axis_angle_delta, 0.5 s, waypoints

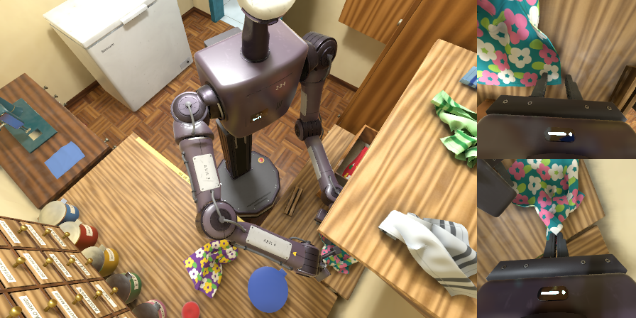R 628 -62 916, 21 33 -92, 98 -8 20, 3. L 530 69 857, 1 1 -100, -88 -48 -1, 35. Base. Camera 479 -291 1879, -37 19 -91, 52 85 -4

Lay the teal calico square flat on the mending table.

right position: 0.0 0.0 0.0; rotation: -0.62 -0.08 0.78 0.1; gripper: 0.4
left position: 0.0 0.0 -0.5
base: 0.0 0.0 0.0
